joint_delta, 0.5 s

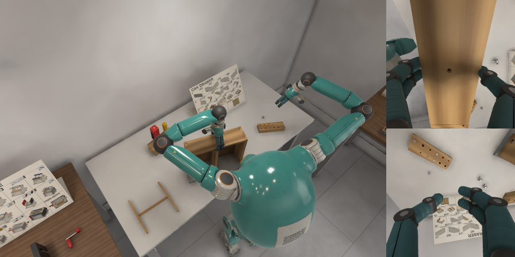R joints 57 106 -20 117 114 -79 -70, 418 -335 311, 27 23 -94, -32 94 13, 24, tips 0 -21 146, 12 21 147, -12 20 147. L joints 105 63 -56 127 -69 100 85, 340 126 279, 0 0 -100, 99 -10 0, 88, tips 0 53 145, 12 -52 147, -12 -51 147. Torso joints 450. Base. Camera -318 513 1403, 56 -22 -80, -38 -92 -2

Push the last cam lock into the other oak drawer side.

R500500500500500500500501t500500500i500500500m500500500 L499500501500500501494507t500504500i500496500m500496500
